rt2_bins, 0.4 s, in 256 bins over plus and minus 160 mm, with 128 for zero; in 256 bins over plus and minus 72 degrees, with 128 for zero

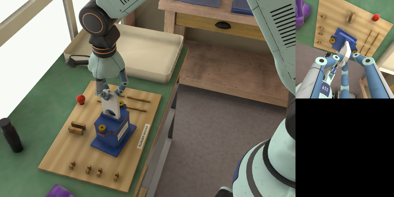R 453 122 218, 1 -1 -100, 22 -98 2, 16, tips 0 -14 147, 15 9 148, -14 9 148. Base. Camera 4 525 814, 42 -55 -72, -79 -62 1

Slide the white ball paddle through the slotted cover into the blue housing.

0 129 128 124 128 128 128 253 128 128 128 128 128 128 128 128 128 128 128 128
